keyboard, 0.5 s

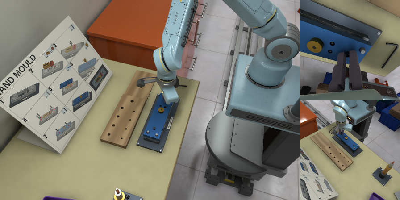R 54 714 576, 0 100 0, -26 0 96, 7. Camera 1520, 0 79 62, 100 1 0

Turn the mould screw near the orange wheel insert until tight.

> d4 s2 e58 x7
